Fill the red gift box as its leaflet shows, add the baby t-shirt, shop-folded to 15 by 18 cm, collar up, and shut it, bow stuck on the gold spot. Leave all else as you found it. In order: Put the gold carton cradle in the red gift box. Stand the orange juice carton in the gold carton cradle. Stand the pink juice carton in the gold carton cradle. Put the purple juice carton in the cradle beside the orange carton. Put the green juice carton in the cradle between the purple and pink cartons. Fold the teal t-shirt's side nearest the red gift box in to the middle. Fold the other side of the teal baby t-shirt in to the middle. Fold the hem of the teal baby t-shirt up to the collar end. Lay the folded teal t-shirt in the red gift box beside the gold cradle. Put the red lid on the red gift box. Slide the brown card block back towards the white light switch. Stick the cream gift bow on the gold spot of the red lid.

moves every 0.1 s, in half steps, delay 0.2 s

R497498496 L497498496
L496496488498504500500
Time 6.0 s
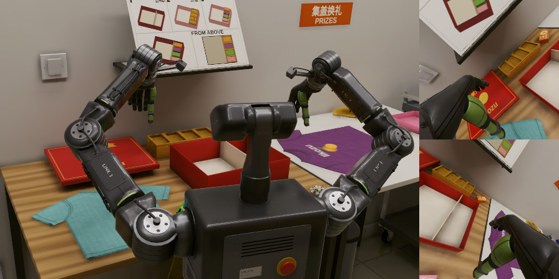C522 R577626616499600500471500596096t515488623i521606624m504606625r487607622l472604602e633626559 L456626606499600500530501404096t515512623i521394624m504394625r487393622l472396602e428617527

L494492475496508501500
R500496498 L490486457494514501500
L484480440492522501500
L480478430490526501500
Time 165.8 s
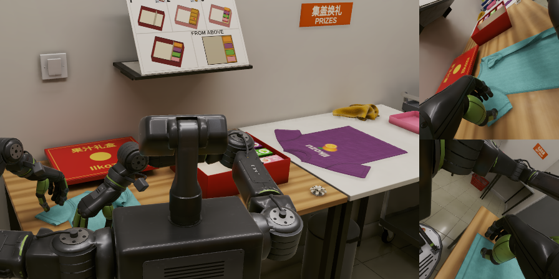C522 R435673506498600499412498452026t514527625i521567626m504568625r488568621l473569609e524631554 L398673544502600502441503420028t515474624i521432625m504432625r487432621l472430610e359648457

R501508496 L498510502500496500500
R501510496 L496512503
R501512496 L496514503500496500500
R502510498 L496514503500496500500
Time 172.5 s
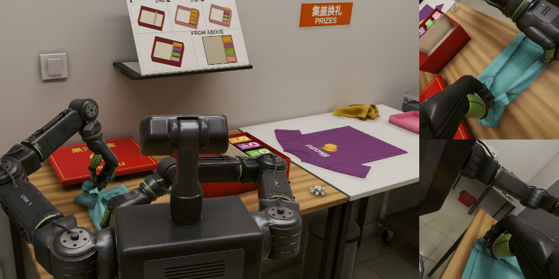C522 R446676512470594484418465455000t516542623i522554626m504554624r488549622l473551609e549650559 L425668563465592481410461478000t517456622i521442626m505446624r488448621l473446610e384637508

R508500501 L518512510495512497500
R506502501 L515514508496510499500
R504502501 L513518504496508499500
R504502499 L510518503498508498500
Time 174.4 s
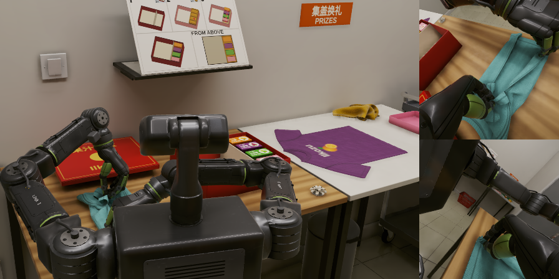C522 R448678513468593483418464455000t516542623i522554626m504554624r488549622l473551609e552653559 L431676567468593481406467499000t517456622i521442626m505446624r488449621l473446610e391642515

R504498499 L502500502499512492500
L502500502497512494500
L502500500497510494500
R502500498 L502498500499506496500
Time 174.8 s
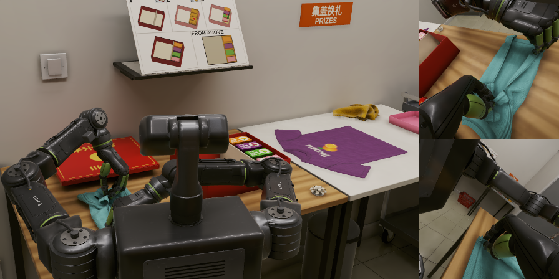C522 R449678513468593483418464455000t516542623i522554626m504554624r488549622l473551609e553653559 L432677567471594483404472507000t517456622i521442626m505446624r488449621l473446610e391643516

Rt501509497i499493497m500499500r500502500l499502500 L502498498503504494500t499494498i500508498m500501500r500498500l500499500
R499498496t500499500i499501499m500504501r500508500l500506500 L501496496507502489500t499504501i500502499m500496501r500493500l500495500
Rt499492501i499506499m500507501l500510500e498496500 L501496496506500487500t498510502i500498500m500494502r500492500l501494500
R498498498t499490501i499506499r500510500l500509500 L504496497507500489500t498512502i500496500m499492501r500491500l500492500
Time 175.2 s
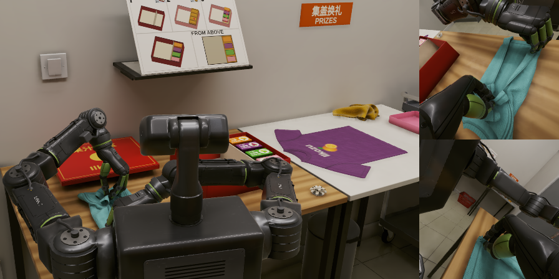C522 R449678513468593482418464455000t516542623i522555626m504554625r488551621l472553609e553653559 L432677567476596485403478511000t517456623i521442626m504446624r488447621l473445610e391644516

R498498498t500489501i500507500m500506500r500509500l499509500 L504496497507500489500t498512501i500494500r500493500l500494500
Ri500506500m500505500r500508500l500507500 L504496497508500487500t499507500m500496500r500495500l499494500e482504484
R499496496t500496500r500505500l500506500 L504496497506500487500t500504500i500497500m500497500r500496500l500495500
Rt500496500i500504500m500505500r500505500l501505500 L503494495506498487500t501504500i500496500m500495500r500496500l500494500
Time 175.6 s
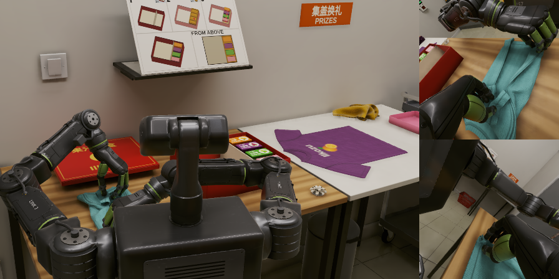C522 R448678513469593482418464455015t515532624i521562625m504561625r488562621l472563609e552652559 L433676567484598490402485510016t515469625i521438625m504438625r488438621l473437610e389646514

R500496498500500502500r500503500 L506494497506498487500
R500498498l500502500 L504496497507500489500t500502500r500498500
L502496498507500489500
L499496496507500489500
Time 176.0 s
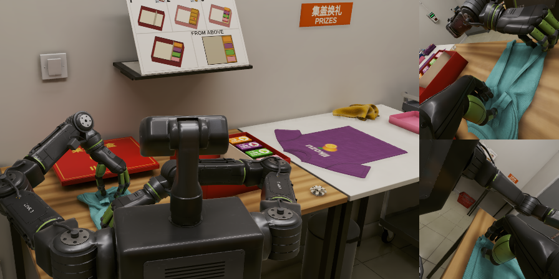C522 R448678513468593483418463455024t515527624i521566625m504567625r488567621l473569609e552652559 L434676567493600494401494509025t515473624i521434625m504433625r488433621l473431610e385647511

L499498496505500493500
L502498498
hold
hold
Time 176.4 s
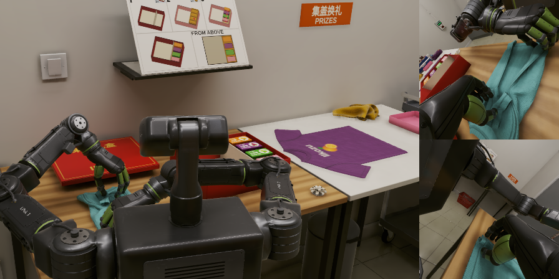C522 R448678512468593483418463455025t515527624i521567625m504567625r488567621l472569609e552652559 L434676567499600498400500509025t515473624i521433625m504433625r488433621l473431610e383649509

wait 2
R500498498503500494500 L502496498
R500496498507500489500 L502494498
R497496496510500482500 L502492498
R495496497513500476500e462442499 L502490500r500499500
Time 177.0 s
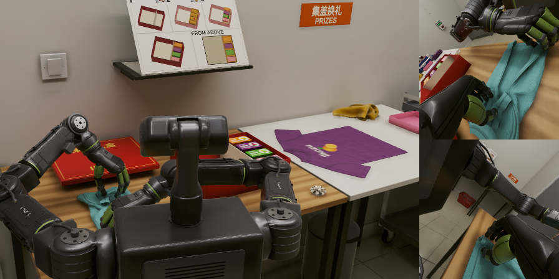C522 R448678512471594484417466455025t515527624i521567625m504567625r488567621l472569609e550650559 L434676567499600498400499509025t515473624i521433625m504433625r488433621l473431610e383649509

R495496495515500474500 L502488500
R495496497515500474500 L502488498
R497496496515500474500 L502490498
R500496498515500476500 L502488498t500501500i500499500m500499500l500499500
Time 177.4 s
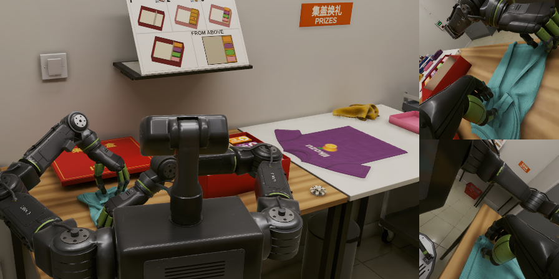C522 R447677512487599493413485453025t515527624i521567625m504567625r488567621l472569609e541638559 L434674567499600498400499509025t515473624i521433625m504433625r487432621l473431610e383648509

R504496499512500482500 L502486498500496500500
R510498503507500489500 L504484497500492500500t500502500i500498500r500499500l500498500
R519498507503500494500 L504482499502488500500t500501500
R524500511 L502482500502486500500t500501500m500499500r500498500l500498500
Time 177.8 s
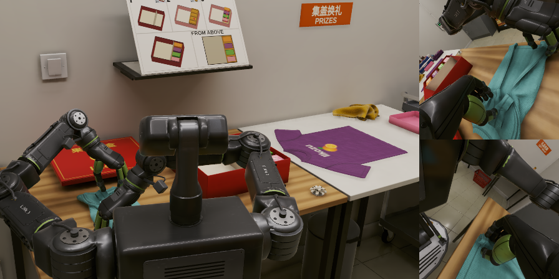C522 R448677512503600502412503452025t515527624i521567625m504567625r488567621l472569609e535631557 L434672567500600498400500507027t515474624i521433625m504432625r487432621l473430610e383647509

R524500511 L502482498502484500500t500501500i500499500
R524500511 L503482495502482500500t500502500i500499500m500498500r500498500
R524498511 L503482494502478500500i500499500
R526498511 L505484491500476500500t500502500i500498500m500498500l500498500
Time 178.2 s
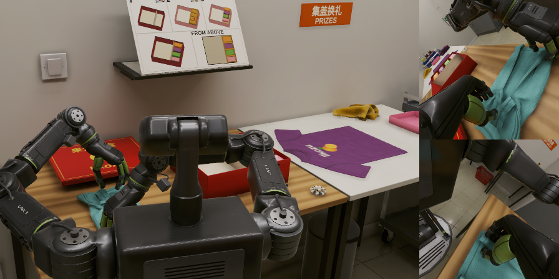C522 R451677515505600502412506452025t515527624i521567625m504567625r488567621l472569609e538632557 L434669567500600499400500498029t515475624i521431625m504431625r487430621l473428610e381646507

R525498509 L507488489500474500500r500499500
R523498509 L507490489500472500500
R519496509 L505490491500476500500
R515498506 L503492494500484500500
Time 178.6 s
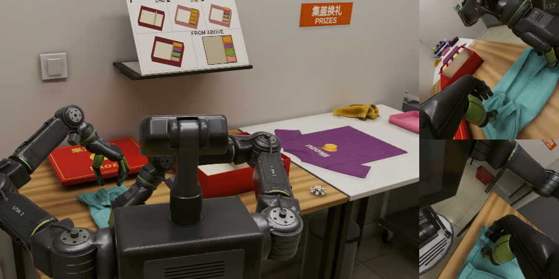C522 R456677517505600502412505452025t515527624i521567625m504567625r488567621l472569609e544633558 L434666566500600500402500480033t515477624i521429625m504429625r487429621l473427610e378645504

R508498503 L504494497500492500500
hold
L502498498
hold
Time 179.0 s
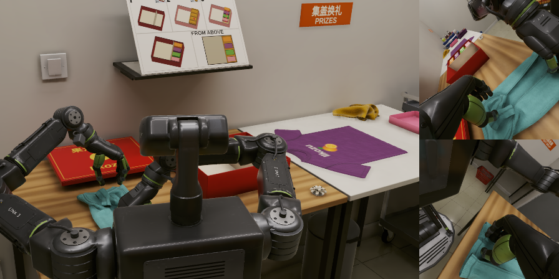C522 R459677519505600502412505452025t515527624i521567625m504567625r488567621l472569609e547634558 L435664565500600500405500468034t515477624i521429625m504429625r487428621l473426610e376645501

hold
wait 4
R502492500500502502500 L503496492500494500500
R504486501499504504500t500499500i500501500m500501500r500501500l500501500 L504492485500484500500e487488482
R506478501499508504500e520486497 L505490477500476502500
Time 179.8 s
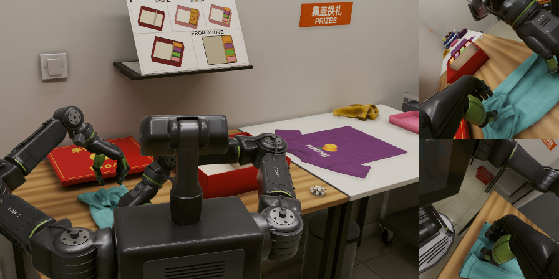C522 R459677519505600502412506452025t515527624i521567625m504567625r488567621l472569609e547634558 L435664565501600500405500468034t515477624i521429625m504429625r487428621l473426610e376645501

R508472503499512504500t500498500i500502500r500502500l500502500 L506488471500470502500
R511472509497516505500l500501500 L508488471500468500500
R514478514497520505500m500501500l500501500 L509492475500470498500
R521482521496526503500 L511496478498476498500
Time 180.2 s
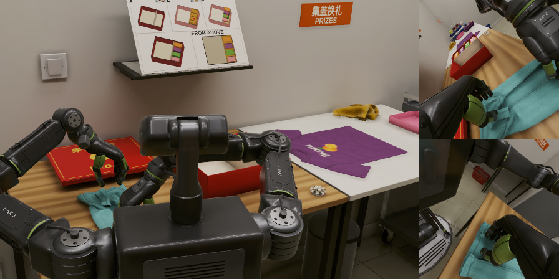C522 R460672520502600501409502458027t515526624i521568625m504568625r488569622l472571609e551631557 L436662560500600500413500450034t515477624i521429625m504429625r487428621l473426610e371642494

R528488524498532500500t500499500l500501500 L513498480498480498500
R530490524498534500500 L514498482498480498500
R530490524498534500500i500501500r500501500 L514498482498480498500
R530490526496534501500 L512498482498480498500
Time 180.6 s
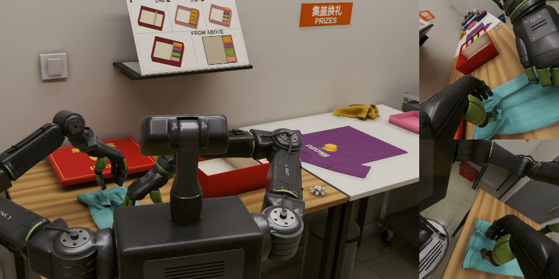C522 R464670524500600498403500475029t515525624i521569625m504569625r488569622l472571609e558629556 L437662556501600499422501437034t515477624i521429625m504429625r487428621l473426610e370641491

R530490526496534499500 L512498482498480498500
R528490526498534498500e538482483 L514498482498482498500
R528490526498534500500t500499500i500501500m500501500r500501500l500501500e536482481 L513498480497482496500
R528490526498534500500 L513500480497480496500
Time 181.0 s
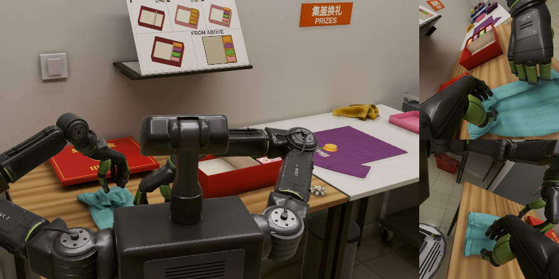C522 R470668529499600495400499500030t515525624i521569625m504569625r488570622l472572609e567627553 L440662552503600498433501426034t515477624i521429625m504429625r487428621l473426610e368640489

R528492526498532500500 L516500482498480498500
R526494525498532500500 L520502483498480498500
R523496523496534503500t500499500m500501500l500501500 L526504484499478496500
R519496524498534502500 L528504484499478496500
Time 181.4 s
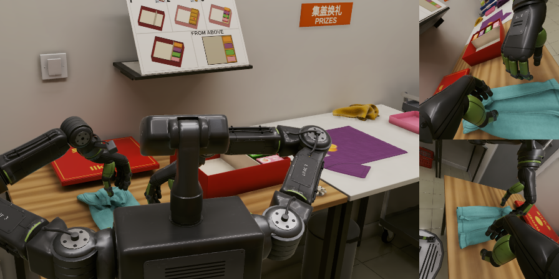C522 R476666536498600493404499528031t515524624i521570625m504570625r487571622l472572609e576624548 L443662548506600497445501416034t515477624i521429625m504429625r487428621l473426610e368638487

R519498522499534504500 L530506482499478496500
R519498522499534504500 L530506482501478496500
R519498522499534504500i500501500r500501500e514490486 L530506484501478496500
R519498522498532502500 L530506484501478496500
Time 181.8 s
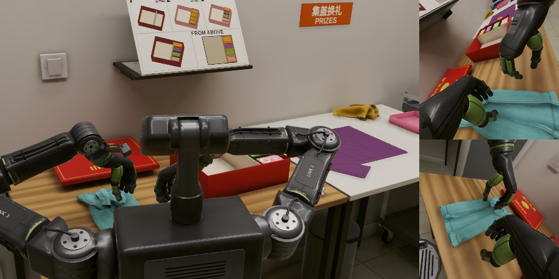C522 R480666541493599492414498551033t514523624i521570625m504571625r487571622l472573609e581624546 L449664544510599498460502408034t515477624i521429625m504429625r487428621l473426610e369636489

R519498522498532502500 L530506484499478496500
R515498518498526502500 L524504487499482496500
R510498513500520502500 L517502492499486496500
R505498505500510502500 L509502495
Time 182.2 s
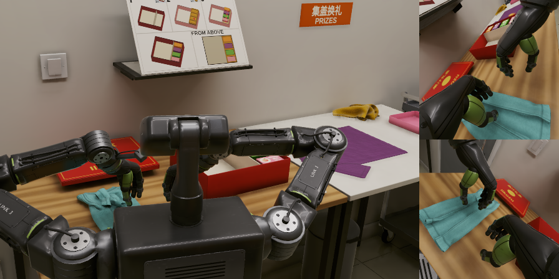C522 R484666546489599493429497571033t514523624i521571625m504571625r487572622l472573609e583623544 L456665541513599500475503403034t515477624i521429625m504429625r487428621l473426610e372634493

R502498500
hold
hold
hold
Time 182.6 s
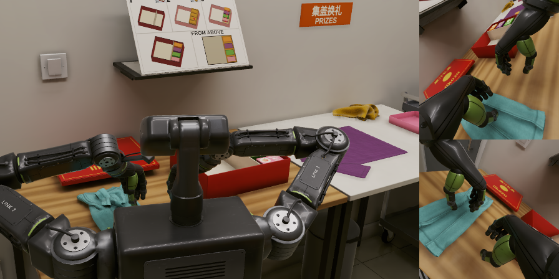C522 R485666548487599493434497575033t514523624i521571625m504571625r487572622l472573609e584623543 L458666541515599500479503402034t515477624i521429625m504429625r487428621l473426610e373633494

L500498498
R498498498 L498498498
hold
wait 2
B499500501
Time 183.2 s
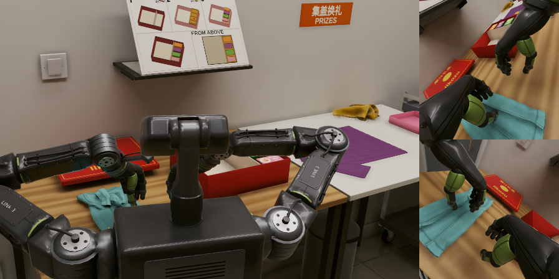C522 R485666548487599493434497575033t514523624i521571625m504571625r487572622l472573609e584622543 L457666541515599500479503402034t515477624i521429625m504429625r487428621l473426610e373634494

B494499511
B486498527
B476496545
R503496492 B470495556
B468494560
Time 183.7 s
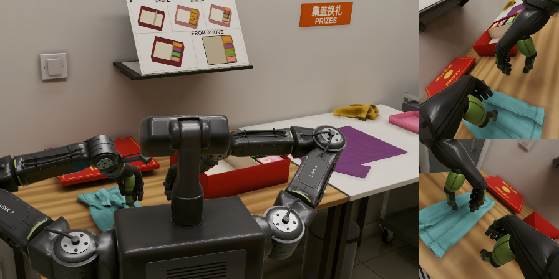C522 R481666544488599492430497571033t514523624i521571625m504571625r487572622l472573609e579622545 L454666536515599501484503401034t515477624i521429625m504429625r487428621l473426610e372633480

B471495554
B478496542
B488498523
hold
